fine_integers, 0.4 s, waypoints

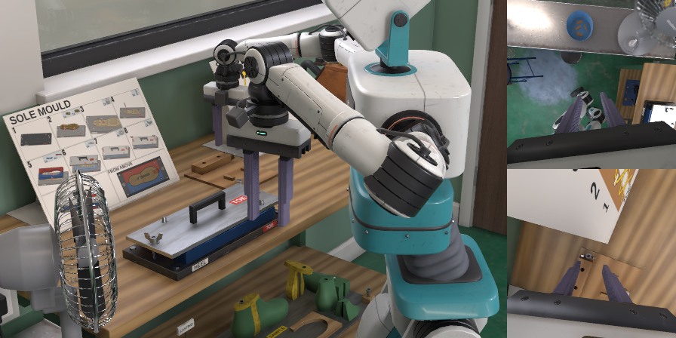R 430 -611 67, 0 1 -100, -90 43 0, 53. L 301 320 288, 1 0 -100, 91 -42 0, 45. Base. Camera 273 1585 887, 4 -92 -38, -100 -4 -1
43013,-61104,6724,-16721,26548,69,5302,30051,32040,28807,26485,16831,59,4461,0,0,0

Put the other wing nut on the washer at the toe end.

42516,-63904,6384,-16216,26880,-53,5302,30047,32049,28808,26488,16832,59,4461,-9,7,3
